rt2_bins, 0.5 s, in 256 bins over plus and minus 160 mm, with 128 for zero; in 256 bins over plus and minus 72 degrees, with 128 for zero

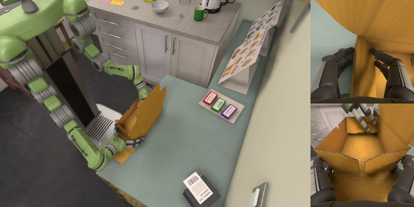R 546 -113 23, 5 93 -37, 100 -5 0, 126, tips 18 -88 137, 18 88 137, -18 85 139, -18 -85 139. L 597 89 42, 63 -19 -75, -6 -98 20, 36, tips 18 25 146, 18 -26 147, -18 -37 147, -18 40 147. Base. Camera 940 -464 976, -31 50 -81, 88 48 -4

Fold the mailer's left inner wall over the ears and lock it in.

0 128 128 128 128 128 128 0 128 128 127 128 129 128 128 128 129 128 128 128 130 131 122 147 123 128 255 128 108 119 128 156 114 128 159 117 128 97 119 128 128 128
